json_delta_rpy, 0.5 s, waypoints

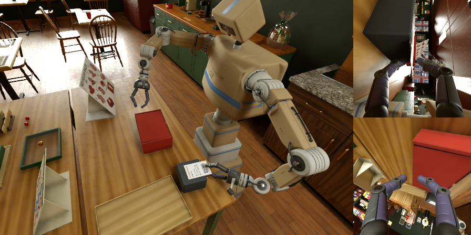R 521 -101 169, 31 49 -81, -94 2 -34, 21, tips 0 -19 146, 0 19 147. L 282 349 76, 74 -67 -6, 8 0 100, 20, tips 0 18 146, 0 -18 147. Base. Camera 589 769 825, -25 -71 -66, -95 31 2

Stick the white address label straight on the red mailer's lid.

{"right": {"position": {"x": 0.2, "y": -0.6, "z": -0.2}, "thumb": {"thumb_x": 0.0, "thumb_y": -0.2, "thumb_z": 0.1}, "index": {"index_x": 0.0, "index_y": 0.0, "index_z": 0.1}}, "left": {"position": {"x": -0.1, "y": -0.1, "z": 0.0}, "grip": 0.08, "thumb": {"thumb_x": 0.0, "thumb_y": -4.0, "thumb_z": 0.0}, "index": {"index_x": 0.0, "index_y": 5.0, "index_z": 0.0}}, "base": {"forward": -0.1, "left": -0.1, "turn_left": 0.0}}
